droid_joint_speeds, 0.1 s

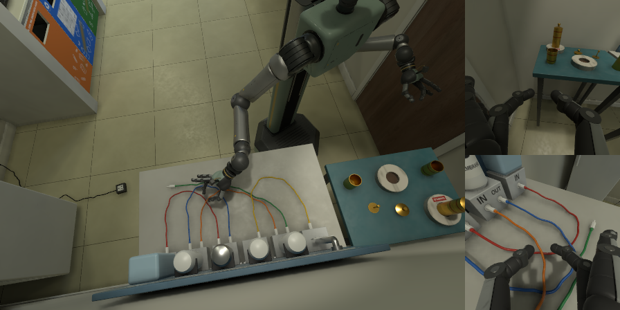R joints -25 33 44 104 17 -74 127, 272 -821 90, 3 -80 -60, -99 -12 10, 26, tips 0 -23 145, 23 95 135, 0 21 147, -23 102 129. L joints -25 5 47 137 -68 -14 129, 434 317 131, 89 -31 -34, -34 -94 -2, 26, tips 0 23 145, 23 -102 129, 0 -21 147, -23 -100 132. Torso joints 752. Base. Camera 576 -814 1138, -36 17 -92, 53 84 -5

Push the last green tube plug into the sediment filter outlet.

[-0.12, 0.31, -0.08, -0.54, 0.68, -0.29, 0.39, 0.79, 0.000, 0.000, 0.000, 0.000, 0.000, 0.000, 0.000, 0.000, 0.000, 0.000, 0.000, 0.000, 0.00, 0.00, 0.00, 0.00, 0.00, 0.00, 0.00, 0.80, 0.000, 0.000, 0.000, 0.000, 0.000, 0.000, 0.000, 0.000, 0.000, 0.000, 0.000, 0.000, 0.000, 0.000, 0.000, 0.00]
